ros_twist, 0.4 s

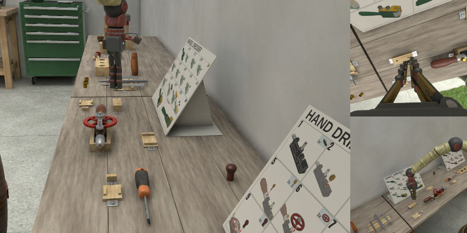R 649 368 888, 0 0 -100, -58 -81 0, 6. Base. Camera 133 -909 1255, 49 80 -34, 86 -51 4

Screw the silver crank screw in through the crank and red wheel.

twist: {linear: {x: -0.142, y: -0.209, z: 0.055}, angular: {x: 0.01, y: 0.00, z: -0.28}}
gripper: {position: 0.000}
cmd_vel: {linear: {x: 0.000, y: 0.000}, angular: {z: 0.000}}
